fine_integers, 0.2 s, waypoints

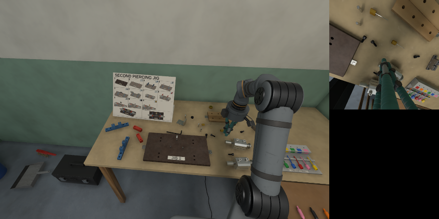R 583 -128 72, 0 0 -100, 97 -26 0, 6. Base. Camera 24 177 710, 75 7 -66, 9 -100 0
58338,-12791,7178,24897,19110,16,643,0,0,0

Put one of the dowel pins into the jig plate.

55370,-1826,6768,24932,19141,117,0,-19,3,-1
